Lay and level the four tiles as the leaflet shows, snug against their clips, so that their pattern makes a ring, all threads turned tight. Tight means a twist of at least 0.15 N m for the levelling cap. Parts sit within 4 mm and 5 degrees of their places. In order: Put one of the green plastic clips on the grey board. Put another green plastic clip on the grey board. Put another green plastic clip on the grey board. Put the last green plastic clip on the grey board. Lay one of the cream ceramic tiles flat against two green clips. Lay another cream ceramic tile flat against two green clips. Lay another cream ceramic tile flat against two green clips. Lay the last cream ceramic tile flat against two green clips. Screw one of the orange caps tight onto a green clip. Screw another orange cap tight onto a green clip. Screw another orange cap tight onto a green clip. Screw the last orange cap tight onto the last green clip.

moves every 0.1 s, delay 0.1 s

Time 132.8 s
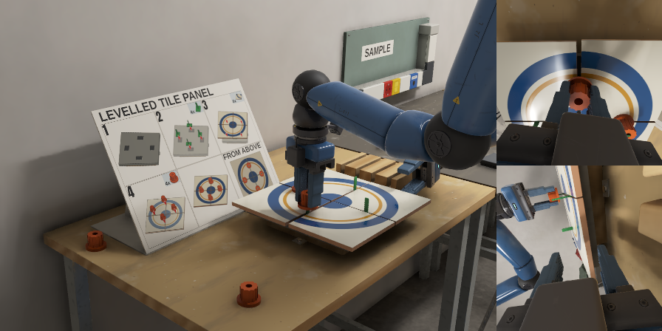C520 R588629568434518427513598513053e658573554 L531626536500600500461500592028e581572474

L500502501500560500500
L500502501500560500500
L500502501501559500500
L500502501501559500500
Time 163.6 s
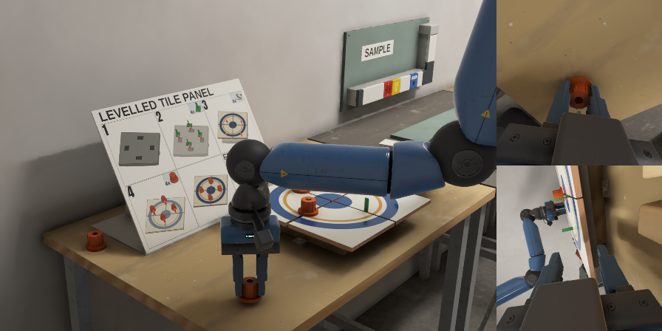C520 R587629568434518427513598513053e658573554 L503640479500600500599500513027e581573460

L525477537500463500500
L527478540500459500500
L528480541500457499500
L528480541500457499500
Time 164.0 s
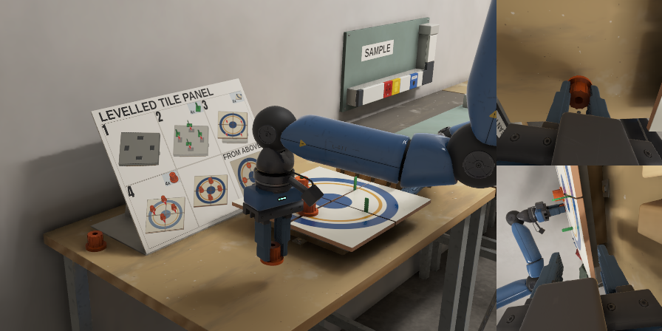C520 R588629568434518427513598513053e658573554 L515630496499600499574501568027e587574461

L528481541501457500500
L528481541501457500500
L528481541501457499500
L528485542501456499500
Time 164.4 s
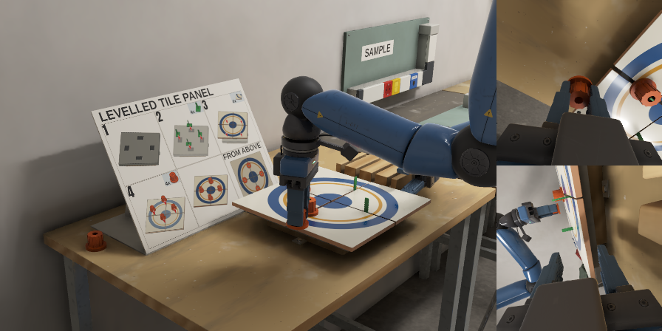C520 R587629568434518427513598513053e658573554 L527622514499600500517500599027e588574463

L528490542500456500500
L528495542500457500500
L528499543501456500500
L528501543501455500500
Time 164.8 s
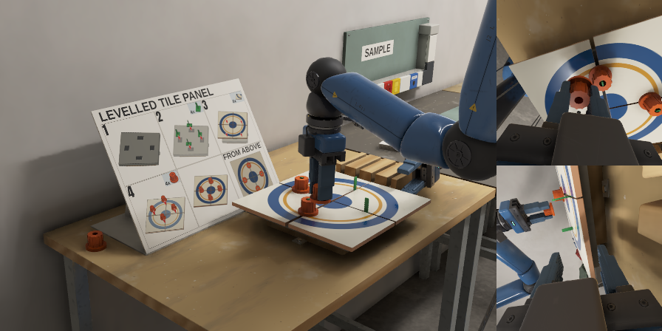C520 R587629568434518427513598513053e658573554 L540619533499600499452500588027e586573469

L529501544501454500500
L530501545501454500500
L530501546501453500500
L529501544501454500500
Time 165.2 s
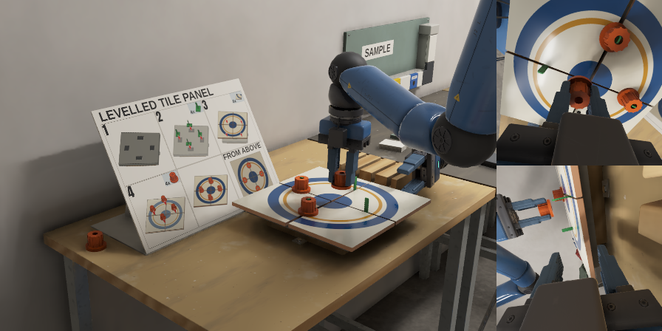C520 R587629568434518427513598513053e658573554 L553620552499600499406500535027e585571480

L524500536501463499500
L517500525501474499500
L508500512500486500500
L502500503500496500500
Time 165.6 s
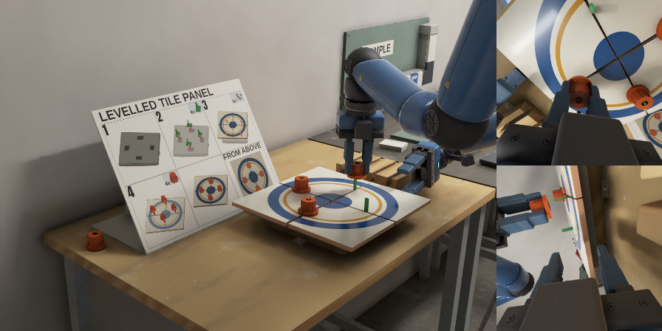C520 R588629568434518427513598513053e658573554 L561620564500600499400500494027e585569488

hold
hold
L500500503
L500501506
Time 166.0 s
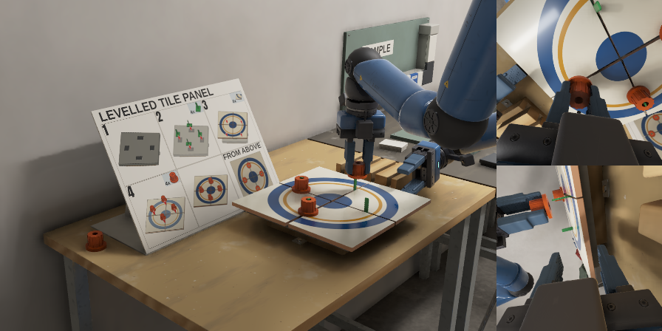C520 R587629568434518427513598513053e658573554 L561620565500600500400500494027e585568489

L500504507
L500507506
L500507504
L500506501
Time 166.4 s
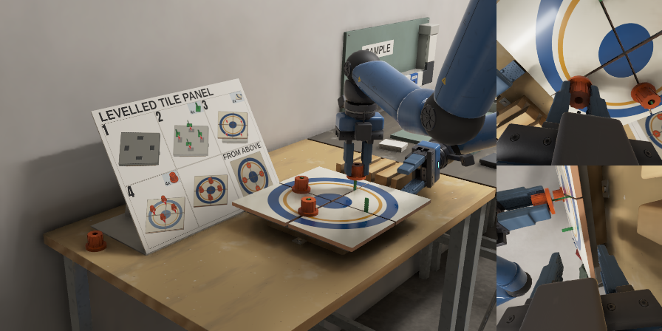C520 R587629568434518427513598513053e658573554 L561623567500600500400500494027e585567491

hold
hold
hold
L500502500
L500505500
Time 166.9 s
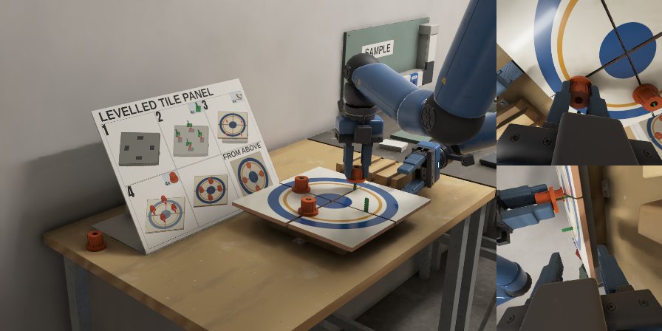C520 R587629568434518427513598513053e658573554 L561624567500600500400500494027e585567491

L500506500
L500506500500504500500
L500503500500525500500
L500502500500547500500
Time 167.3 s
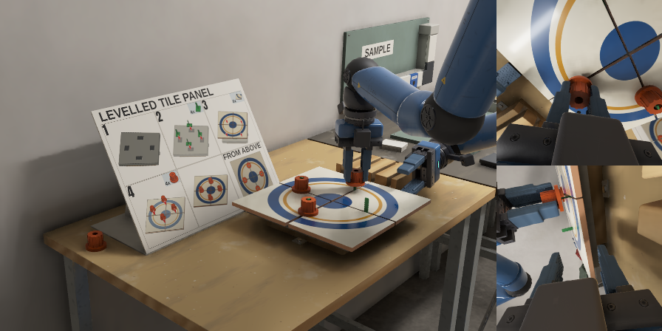C520 R588629568434518427513598513053e658572554 L561626567500600500400500502027e585567491

L500503500500557500500
L500503500500559500500
L500503500500559500500
L500503500500559500500
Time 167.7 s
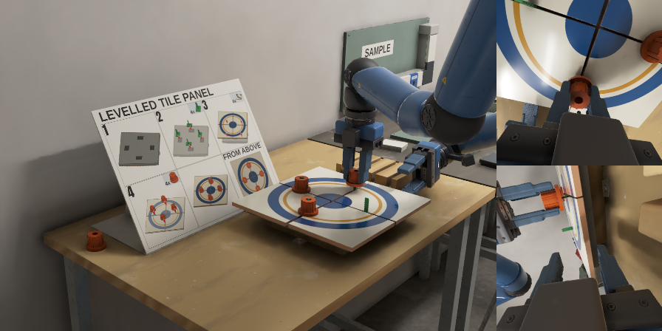C520 R588629568434518427513598513053e658572554 L561626567499600500435500576027e585567491

L500503500500559500500
L500503500500559500500
L500503500499559500500
L500503500499559500500
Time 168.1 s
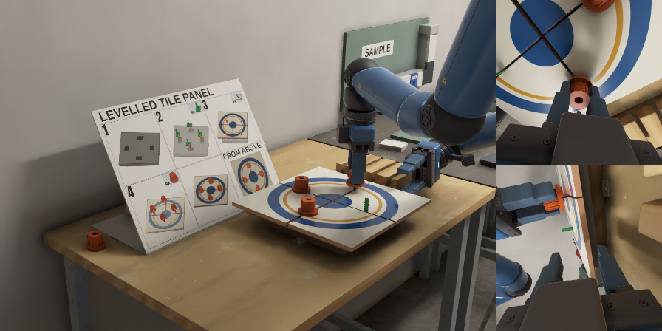C520 R588629568434518427513598513053e658573554 L561626567500600500519500598027e585567491

L500503500500559500500
L500503499500560500500
L500503500500560500500
L500503500499559500500
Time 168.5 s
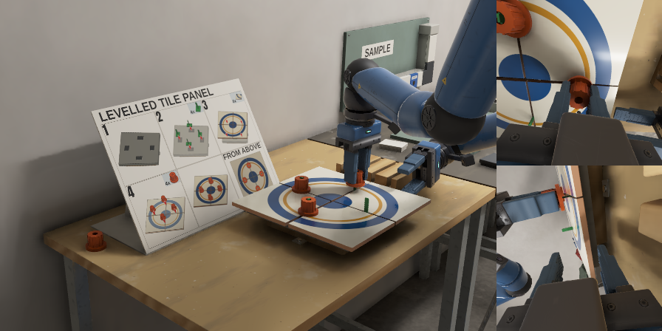C520 R588629568434518427513598513053e658573554 L561626567500600500589500546027e585568491

L500503500499559500500
L500503499500559500500
L500503499500559500500
L500503500500559500500
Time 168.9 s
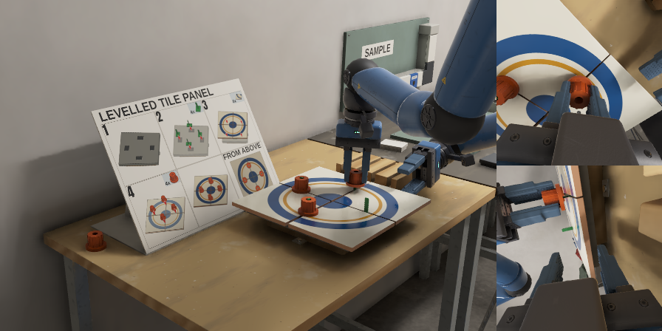C520 R588629568434518427513598513053e658573554 L561626567500600500591500459027e584567491

L500503500500559500500
L500503500500559500500
L500503499500559501500
L500503499500559501500
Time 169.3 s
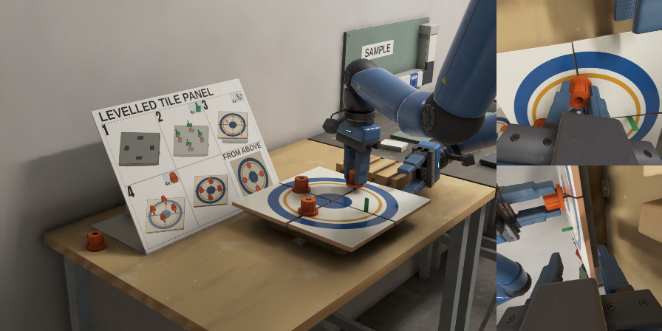C520 R588629568434518427513598513053e658573554 L561626567500600500525500403027e585567491

L500503499500559500500
L500503499500559500500
L500503499500559500500
L500503499500555500500
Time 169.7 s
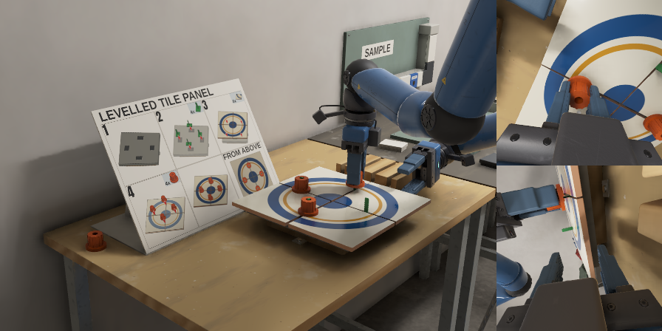C520 R588629568434518427513598513053e658573554 L561626567500600500440500420027e585567491

L500503499500534500500
L500502499500512500500
hold
hold
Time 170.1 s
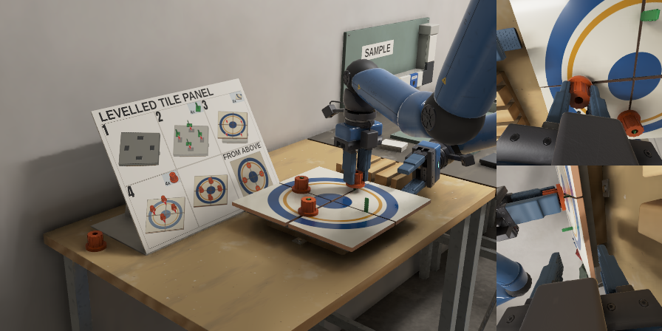C520 R588629568434518427513598513053e658573554 L561627567500600500413500451027e585567491

L500502499500501500517
L500502499500498500500
L500502499500477500500
L500500500500454500500
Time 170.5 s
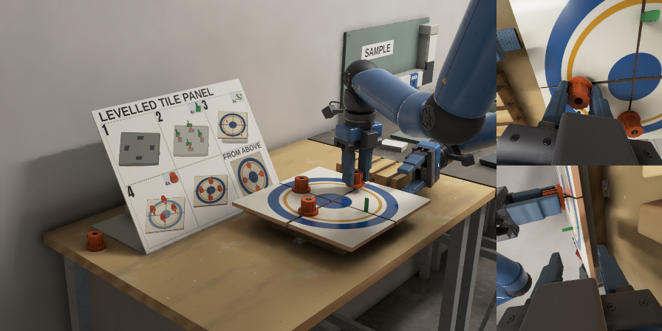C520 R587629568434518427513598513053e658573554 L561627567500600500421500439044e585568491

L500498500500444500500
L500497500500442500500
L500497500500441500500
L500498500500442500500
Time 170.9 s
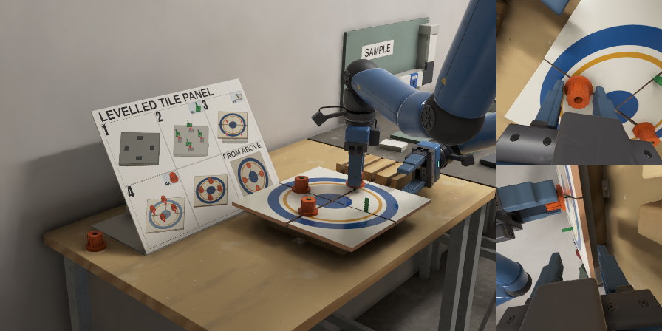C520 R587629568434518427513598513053e658573554 L561626567500600500497500400044e585568491

L500499500500442500500
L500499500500442500500
L500500500500442500500
L501500500500442500500
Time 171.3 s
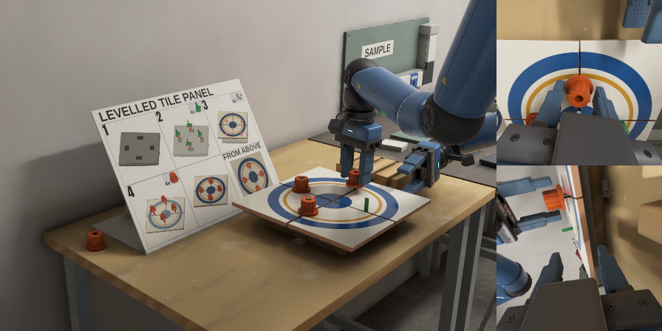C520 R587629568434518427513598513053e658573554 L561626567500600500576500435044e585567491

L501500500500442500500
L500499499500442500500
L500500499500442500500
L500500500500441500500
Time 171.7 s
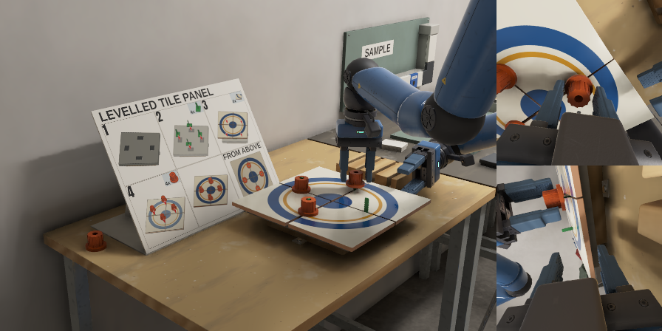C520 R588629568434518427513598513053e658573554 L561626567500600500598500518044e585568491

L500500500500442500500
L500500500500442500500
L500500500500442500500
L500499500500442500500
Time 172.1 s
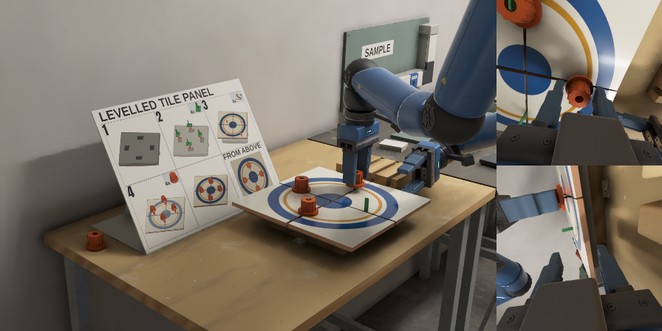C520 R587629568434518427513598513053e658573554 L561626567500600500548500588044e585567491

L500499500500441500500
L500500500501442500500
L500500500501442500500
L500500500500442500500
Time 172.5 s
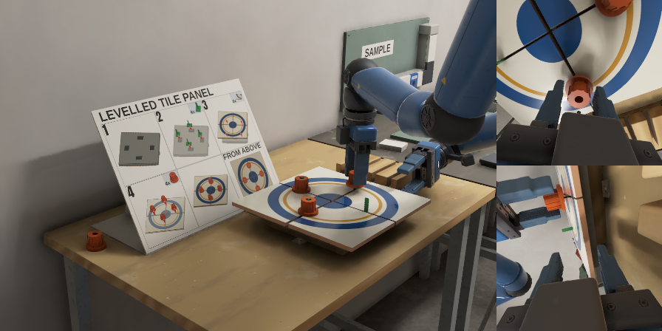C520 R587629568434518427513598513053e658573554 L561626567500600500461500592044e585568491

L500500500500442500500
L500500500500442500460
L500499500500442500460
L500499500500445500460
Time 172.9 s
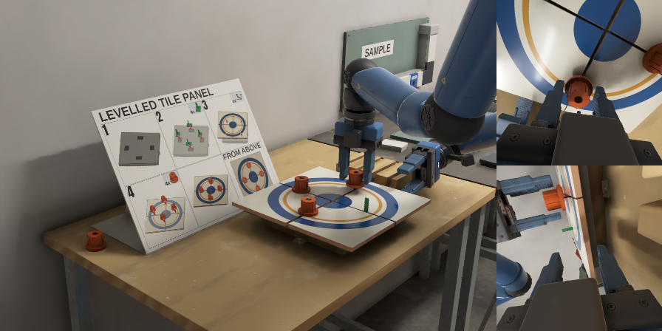C520 R587629568434518427513598513053e658573554 L561626567500600500404500528044e584567491

L500500499500466500500
L500500499500489500460
L500500500500499500472
hold
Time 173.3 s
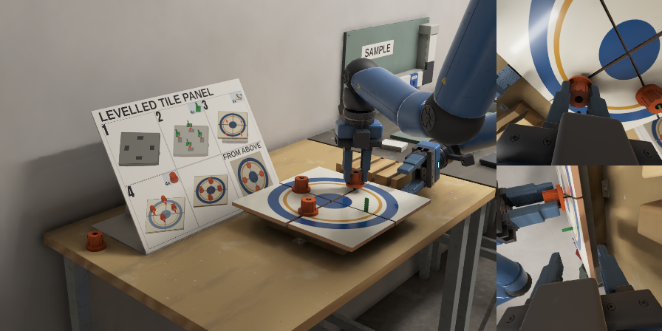C520 R587629568434518427513598513053e658573554 L561626567500600500400500498028e584567491

hold
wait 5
L501501500500524500500
L501501500500549500500
L500501500500558500500
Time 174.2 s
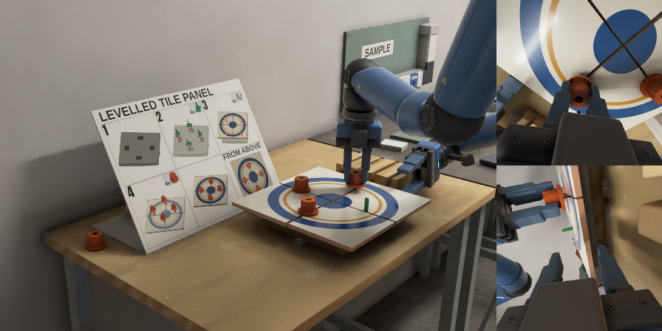C520 R587629568434518427513598513053e658573554 L561626567500600500406500534028e585567491

L500501500500558500500
L500501500500558500500
L500501500500558500500
L500501500499558500500
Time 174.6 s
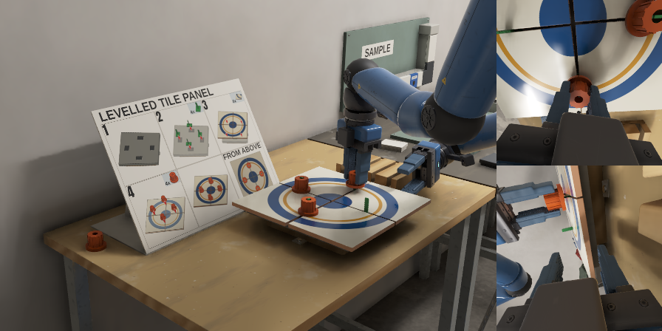C520 R588629568434518427513598513053e658573554 L561626567500600500468500595028e585568491

L500501500499558500500
L500501500500558500500
L500501499500558500500
L500501499500559500500
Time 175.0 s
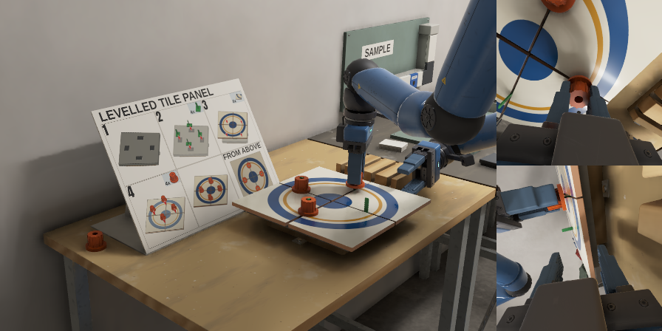C520 R588629568434518427513598513053e658573554 L561626567500600500553500585028e585568491

L500501500499559500500
L500501500499558500500
L500501499500558500500
L500501499500558500500
